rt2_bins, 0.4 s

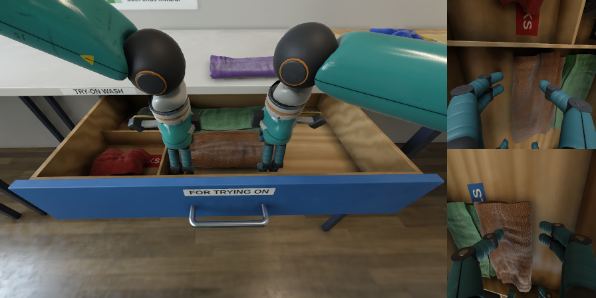R 481 -96 741, 25 1 -97, -97 0 -25, 58, tips 0 -38 145, 12 37 146, -12 37 147. L 478 84 738, 27 0 -96, 96 -1 27, 59, tips 0 38 146, 12 -38 147, -12 -37 146. Base. Head 0 46. Camera 189 0 1048, 70 0 -72, 0 -100 0

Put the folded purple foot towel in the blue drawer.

0 128 124 155 128 145 128 137 128 128 128 128 128 128 128 128 128 132 128 156 128 140 128 137 128 128 128 128 128 128 128 128 128 128 128 128 128 128
